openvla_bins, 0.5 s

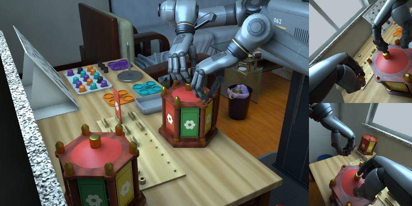R 116 -89 1042, 29 92 25, -60 38 -70, 35, tips 17 21 123, 26 73 125, 6 73 125, -15 73 121. L 149 -28 922, -5 88 47, 100 2 7, 7, tips 16 -36 123, 24 -58 125, 6 -60 124, -13 -53 121. Base. Camera 627, -3 -88 -48

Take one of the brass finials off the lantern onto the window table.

117 110 132 140 116 152 96 128 128 128 128 126 127 128 128 128 128 128 128 131 206 120 128 128 128 0 130 120 123 127 132 125 128 131 127 128 128 128 128 128 128
